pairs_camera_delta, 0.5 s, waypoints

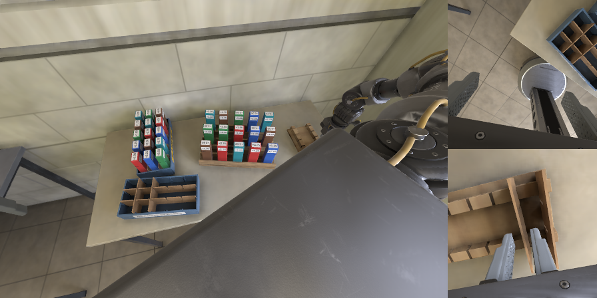R 482 -34 841, 1 54 84, 21 82 -53, 22. L -488 159 352, 0 54 84, 82 -48 31, 110. Base. Head -35 57. Camera 1619, 0 -54 -84

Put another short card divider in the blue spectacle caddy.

R: position x=+0 y=+25 z=+39 rotation rx=+0.4 ry=-0.7 rz=-0.5 | L: position x=-1 y=+0 z=+1
